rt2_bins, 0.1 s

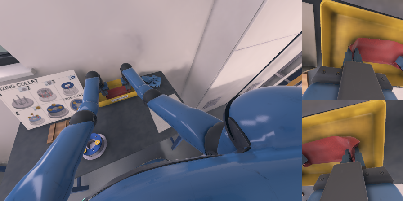R 747 -90 32, 19 6 -98, 2 -100 -5, 17. L 749 95 32, 19 -5 -98, 1 -100 6, 9. Base. Camera 98 -28 713, 54 -22 -81, -38 -92 0

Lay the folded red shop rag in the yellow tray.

0 129 128 128 128 128 129 118 128 128 128 128 128 128 121 128 128 128
